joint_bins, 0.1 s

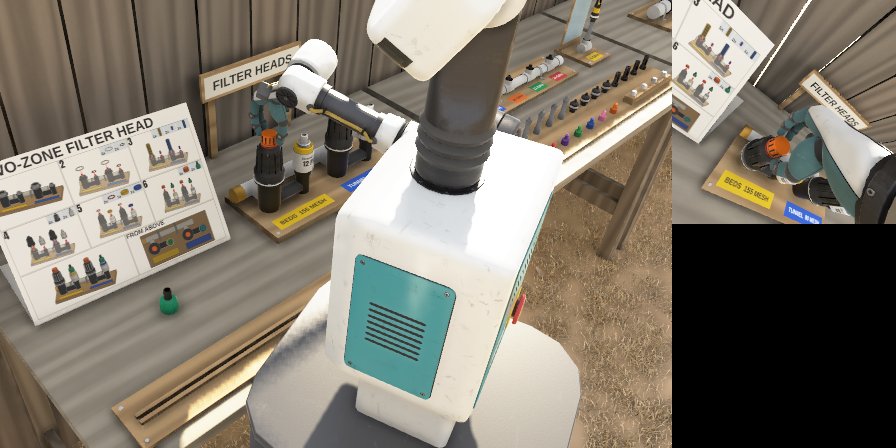R joints 11 49 93 35 -69 22, 483 -531 214, -1 -2 -100, 94 -33 0, 38, tips 15 20 124, 24 73 125, 6 74 126, -10 40 66, -22 39 59. Torso joints 460. Base. Camera -120 497 987, 30 -70 -65, -90 -44 6

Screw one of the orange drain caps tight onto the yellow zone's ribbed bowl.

131 134 120 158 131 88 101 128 128 128 128 128 128 128 128 128 128 128 128 128 128 128 128 128 128 128
